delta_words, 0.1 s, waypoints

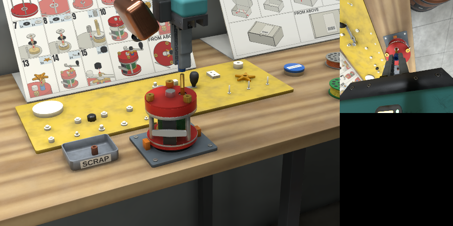R 10 347 890, 0 100 0, 42 0 -91, 13. Base. Camera 515, -1 45 89, 100 3 0

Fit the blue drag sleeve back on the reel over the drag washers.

R down 8 cw 1 close 4 B500500500
